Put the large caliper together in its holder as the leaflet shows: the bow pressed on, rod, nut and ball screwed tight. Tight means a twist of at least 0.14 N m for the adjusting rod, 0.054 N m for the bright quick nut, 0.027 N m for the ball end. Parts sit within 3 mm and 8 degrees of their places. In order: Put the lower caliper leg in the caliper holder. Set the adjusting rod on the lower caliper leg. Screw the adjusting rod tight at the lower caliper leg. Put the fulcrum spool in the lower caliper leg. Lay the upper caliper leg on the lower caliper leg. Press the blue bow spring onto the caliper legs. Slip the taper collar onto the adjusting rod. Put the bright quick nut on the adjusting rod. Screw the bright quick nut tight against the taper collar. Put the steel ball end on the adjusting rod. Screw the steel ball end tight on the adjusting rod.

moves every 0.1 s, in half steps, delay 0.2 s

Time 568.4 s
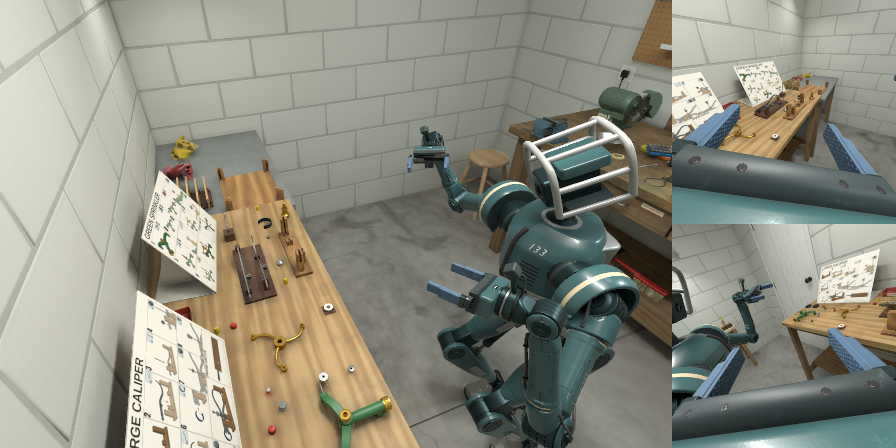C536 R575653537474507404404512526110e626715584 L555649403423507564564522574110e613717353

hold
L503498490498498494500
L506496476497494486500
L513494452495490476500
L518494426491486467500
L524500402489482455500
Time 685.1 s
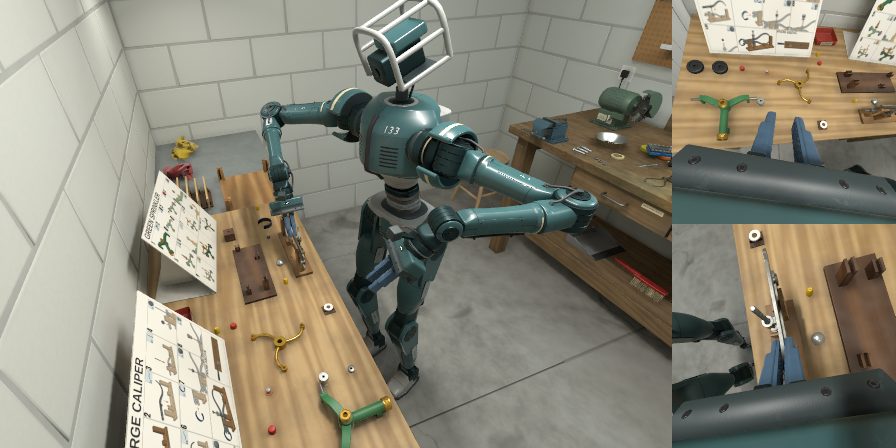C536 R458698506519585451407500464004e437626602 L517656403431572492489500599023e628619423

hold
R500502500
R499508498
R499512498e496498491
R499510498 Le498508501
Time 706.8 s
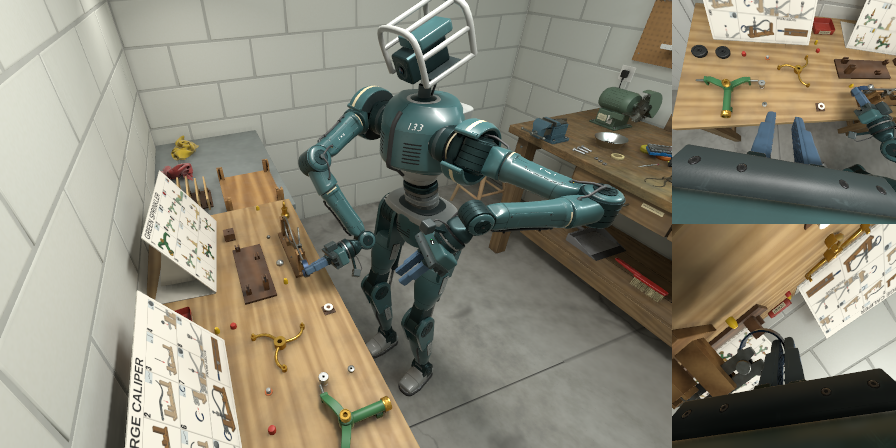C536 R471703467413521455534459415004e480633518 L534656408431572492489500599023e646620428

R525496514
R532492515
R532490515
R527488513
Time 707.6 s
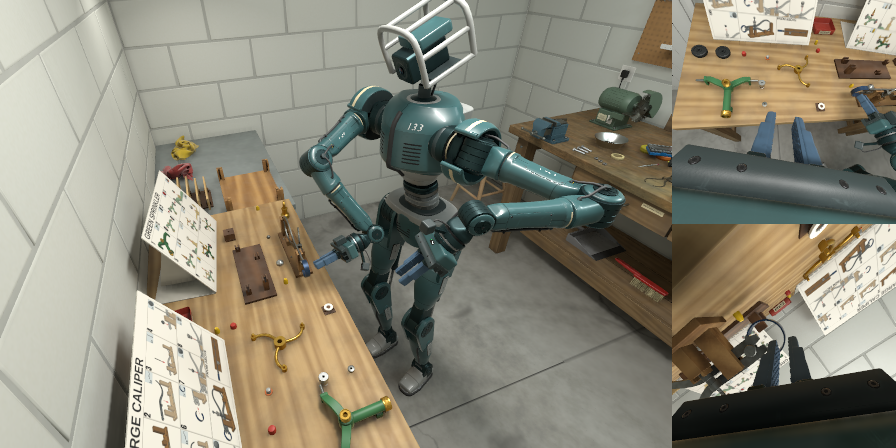C536 R479700471413522455533458416013e481633517 L534656408431572492489500599023e646620428

hold
R497484503494500496500 L490510496501494497500
R496464506490500491500 L476524488502488495527
R492438507485502484500 L463540482503482492500
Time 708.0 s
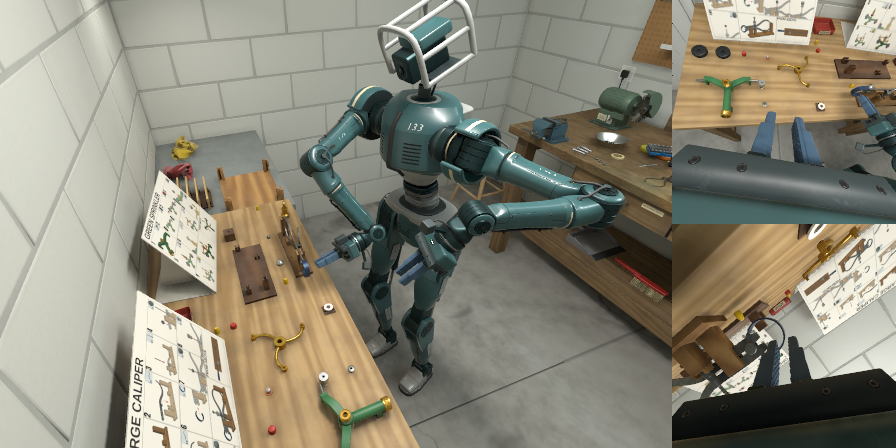C536 R480700471413522455533458416013e481632517 L534656408431572492488500599023e645620427

R491420510479502480500e462428519 L453554480504478490500
R490400513473502476500e467394520 L447574476504474488500
R488388518471504471500e475366525 L444588473504470488500
R485382523469506465500e470366549 L444598473504470490500
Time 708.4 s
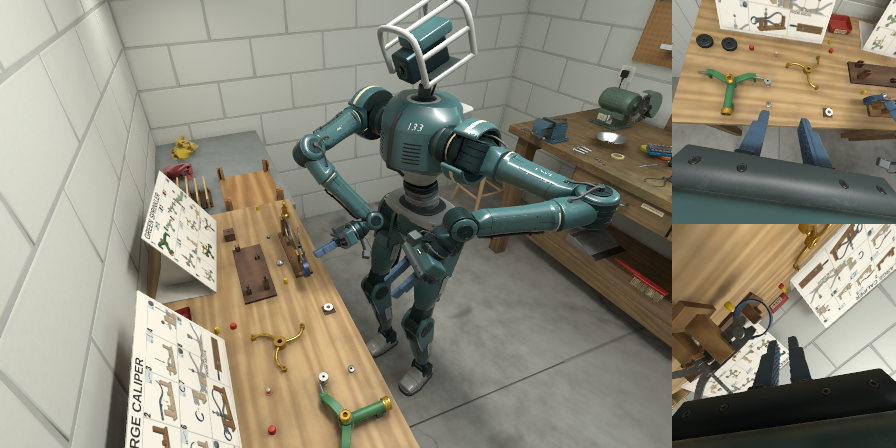C536 R478686473416526452527444422013e473617521 L526666404437576485475498597048e632614418

R483382528466506462500 L447602474503470490500
R477384535462508459500 L452604476501472491500
R472386539461510455500 L458598480502476493500e406520479
R469392547459514452500 L466586484502480495500e420524489
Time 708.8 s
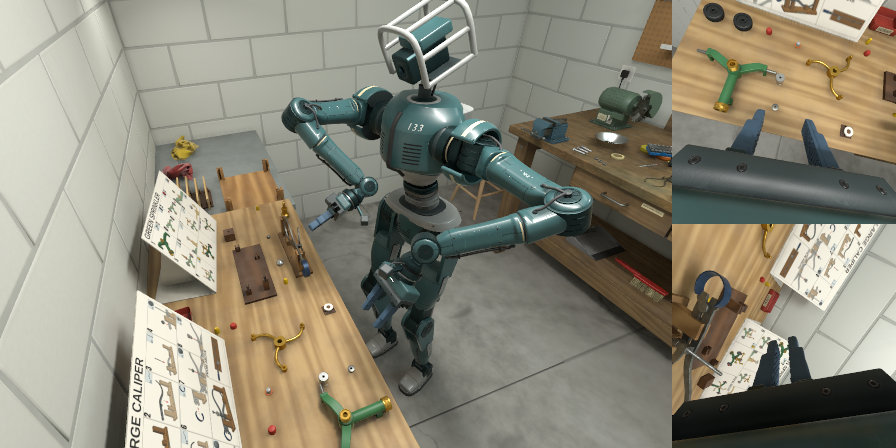C536 R476662479422535448507423437013e464593536 L515686399448582475455499589050e610614410

R466400554459516445500e448480678 L473568487500484496500e436526495
R457412566457520440500e457510702 L481550490499488498500e455522501
R447428577455522434500e482534716 L487532494499492498500
R438452587457526429500e511550717 L495516498
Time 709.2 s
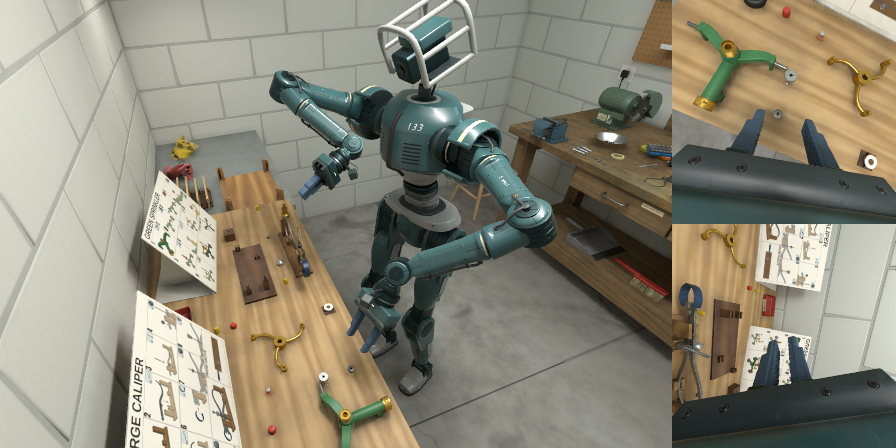C536 R469640489433547443471412463013e453588573 L508703396455584470444500583050e596619409

R435476597459530428500
R435504603464532430500
R436528605468530435500
R436546599474530439500 L499500498
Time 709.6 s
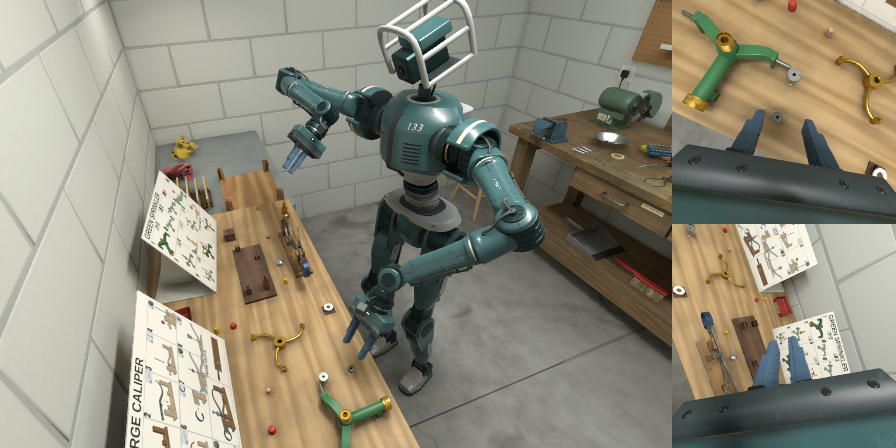C536 R457631507448559438426433498013e459601615 L507706395456584468442500581050e594620409

R438558593480528443500
R442568587485526450500
R447570583487524456500
R455566572490522463500
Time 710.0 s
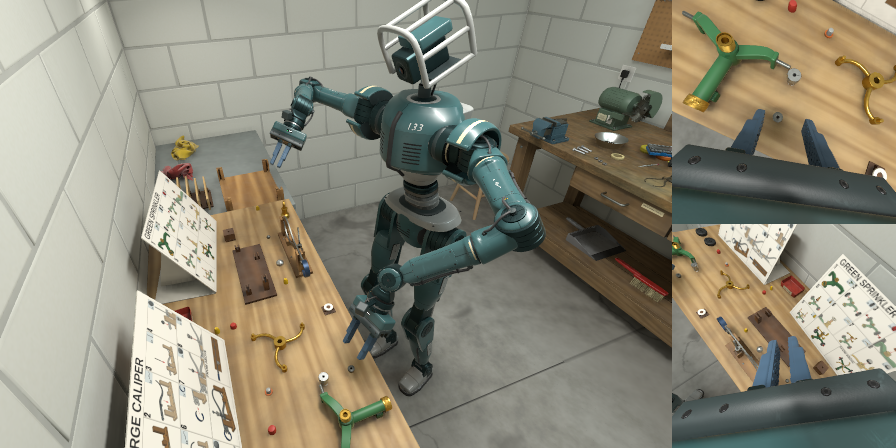C536 R444641527463567436407471524013e476615638 L507706395456584468442500581050e594620409

R465556557493518471500
R474542538496512480500e522516511
R482528526499506487500e512514508
R490512513500504494500e503504501
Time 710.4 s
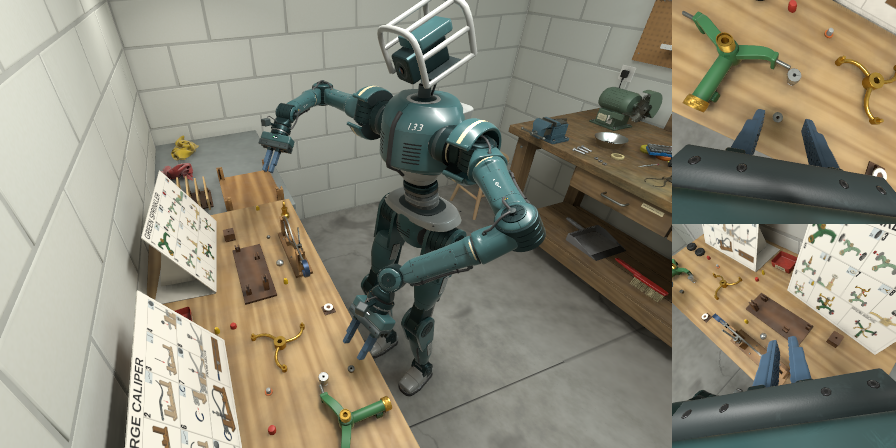C536 R436654541471571436408497538013e485619644 L507706395456584468442500581050e594620409

hold
hold
hold
hold
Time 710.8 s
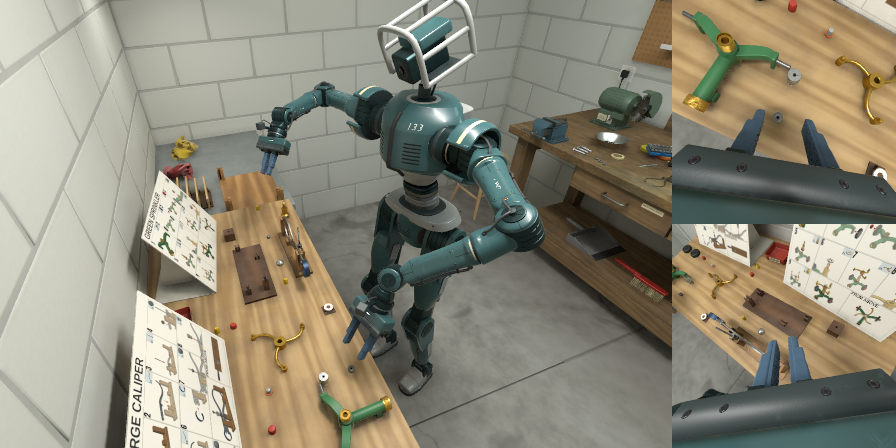C536 R434657543473572436408501540013e485619644 L507706395456584468442500581050e594620409

L500518496500500500482
L501538491
L496556489
L491560488
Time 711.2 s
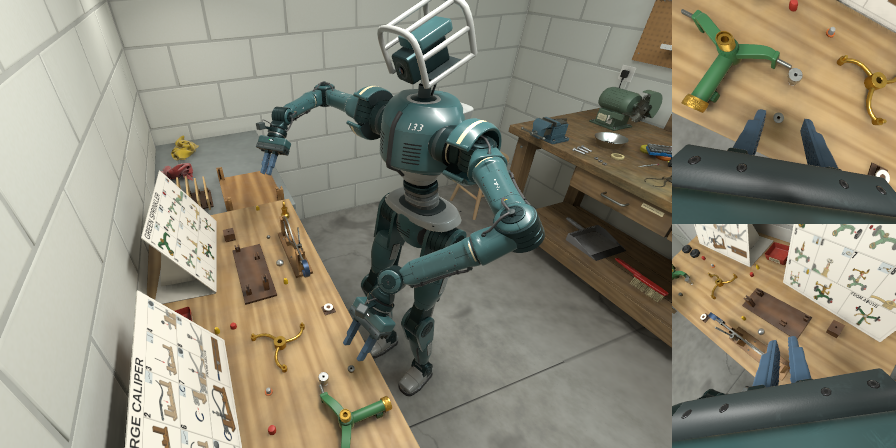C536 R434656543473572436408501540013e485619644 L507710394456584468442500581038e593622409

L489552489
L491536493
L494518496
hold
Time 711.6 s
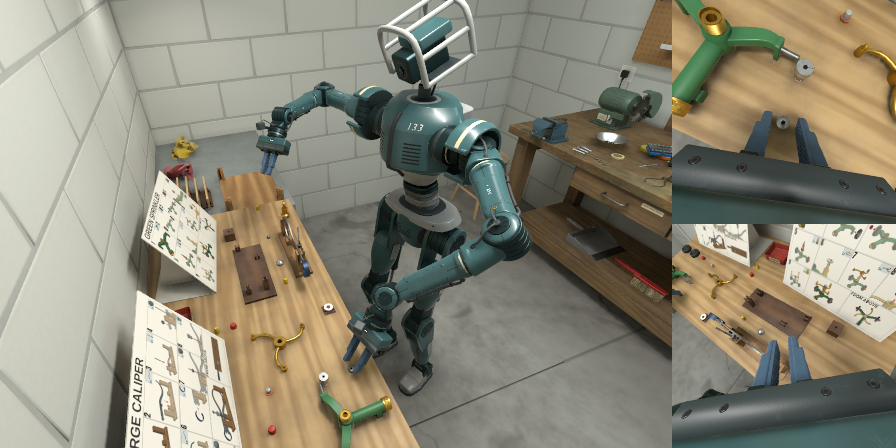C536 R434656543473572436408501540013e485619644 L505720392456584468442500581032e588628410

hold
hold
L500502500501498502500
L500506500
L500510500
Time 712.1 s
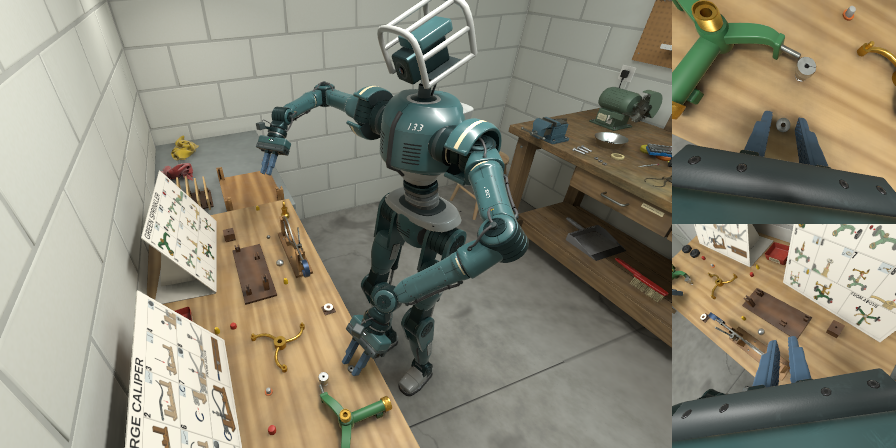C536 R434656543473572436408501540013e485619644 L505721392456584468442500581032e588628410

L498510501
L498510501
L498510501
L500510500e492500501
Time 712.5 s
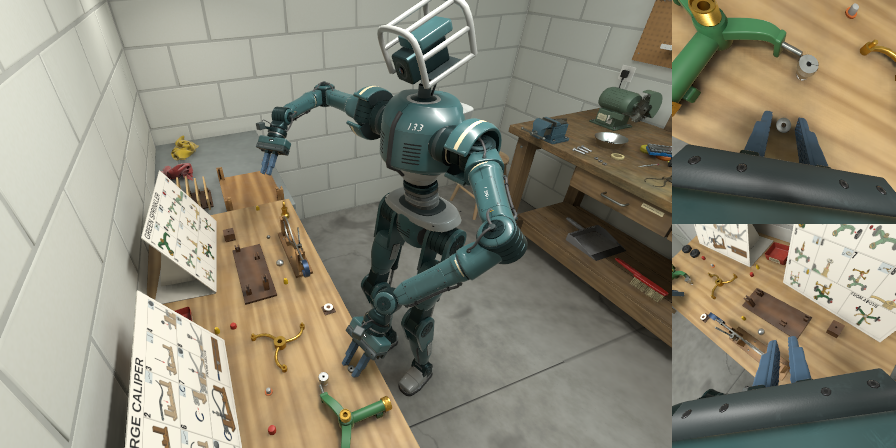C536 R434656543473572436408501540013e485619644 L505723392455584468441499581032e587630410

L500500500
hold
hold
hold
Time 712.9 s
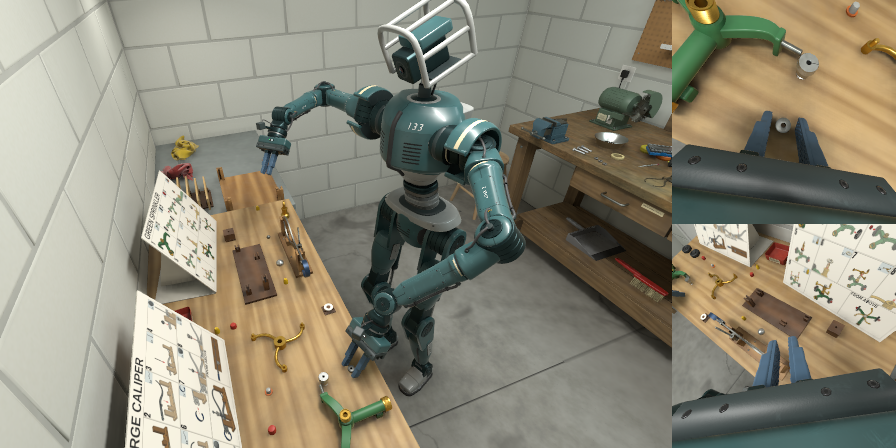C536 R434657543473572436408501540013e485619644 L504723392456584468441499581032e587629410

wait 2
L501498497e506504500
L502494499498500501468
hold
L498498501500500500500
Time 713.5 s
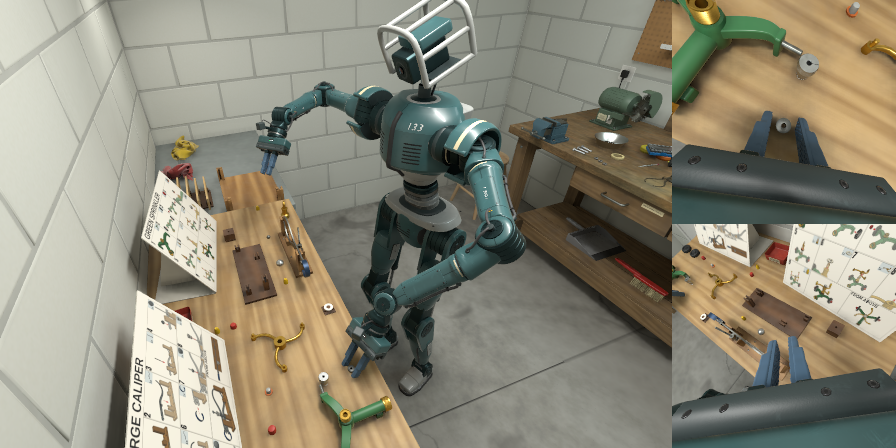C536 R434657543473572436408501540013e485620644 L505723392455584468441500581032e588630410

hold
hold
hold
hold
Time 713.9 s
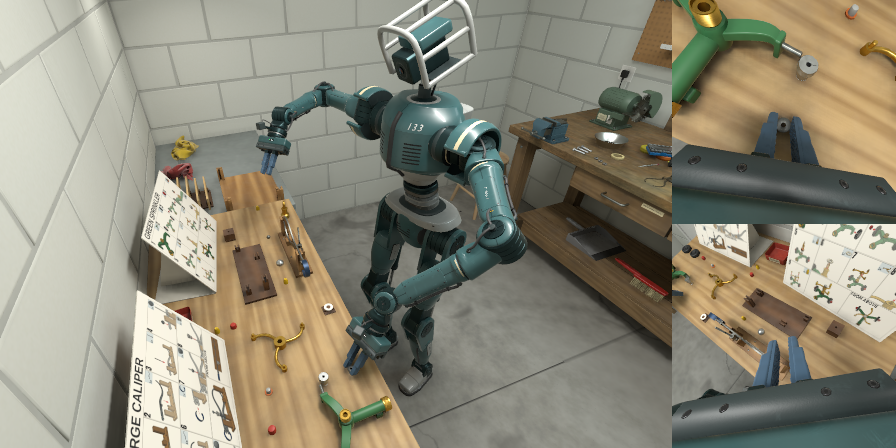C536 R434656543473572436408501540013e485620644 L505722392455584468441500581017e588630410

hold
L498484505
L495464515500502500500
L486444536500506500500
L481440561501508497500
L470436587501512497500e490472497
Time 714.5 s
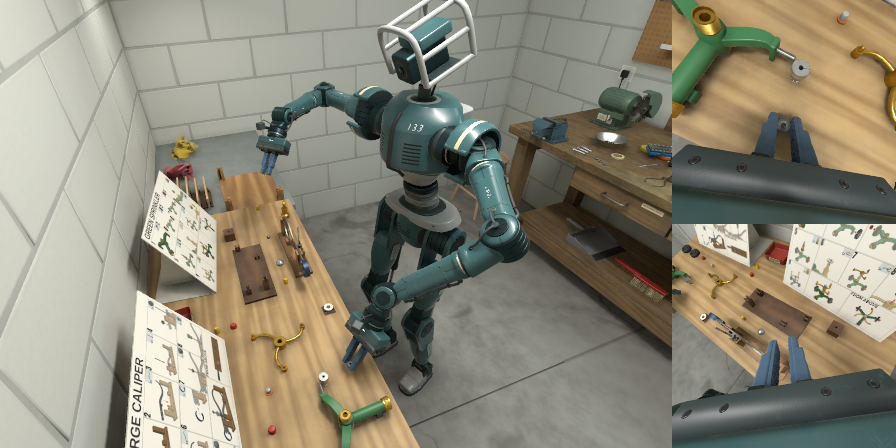C536 R434656543473572436408501540013e485620644 L503716395455584469443500582017e589627410

L462438605500514500500e474474500
L460444615500516500500e464478501
L460450617501518497500e455486505
L458452618501518497500e445484507
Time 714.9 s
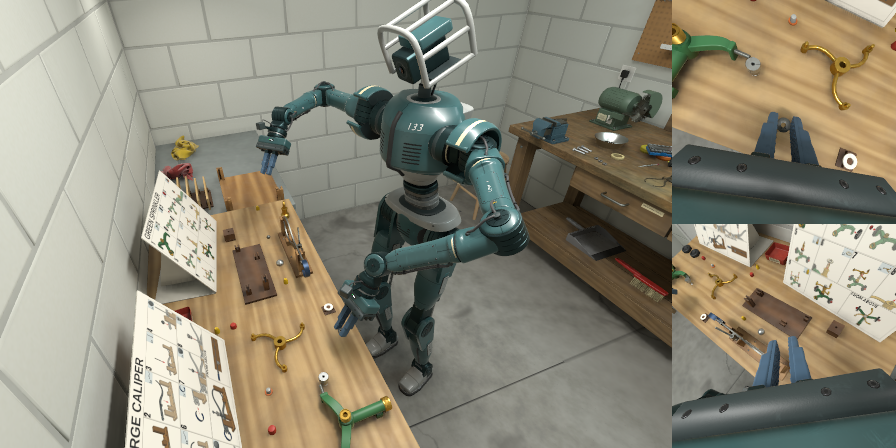C536 R434657543473572436408501540013e485619644 L495702419452584474452500588017e585622409

Re500504500 L457454620500516500500e432486514
L460460621500516500500e428488518
L456458623500518500500
L457464625502518499500
